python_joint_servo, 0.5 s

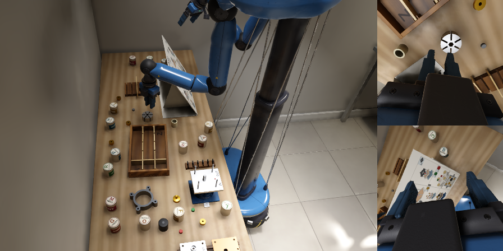R joints -20 14 128 0 -112 20, 511 -58 1199, 47 17 -87, 4 -98 -17, 94. L joints 34 -8 113 0 -105 61, 330 385 968, 0 1 -100, 100 8 0, 22. Torso joints 845. Base. Camera -593 1150 2017, 46 -54 -71, -73 -69 5
right.servo_j([-0.352, 0.241, 2.236, -0.004, -1.955, 0.350])
right.gripper.move(0.094)
left.servo_j([0.588, -0.143, 1.976, -0.008, -1.831, 1.059])
left.gripper.move(0.022)
torso.move(0.845)
base.move(0.000, 0.000, 0.000)

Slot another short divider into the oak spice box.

right.servo_j([-0.351, 0.242, 2.232, -0.003, -1.954, 0.350])
left.servo_j([0.242, -0.019, 1.929, 0.000, -1.913, 1.726])
